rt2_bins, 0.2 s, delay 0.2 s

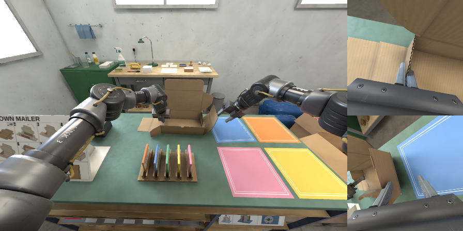R 714 -231 111, 26 40 -88, -1 -91 -42, 66. L 749 147 30, 40 1 -92, 3 -100 0, 2. Base. Head 6 38. Camera 132 8 562, 79 8 -61, 10 -99 0

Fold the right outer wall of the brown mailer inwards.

0 130 150 129 125 119 124 102 126 127 126 128 125 128 255 128 128 128 128 128
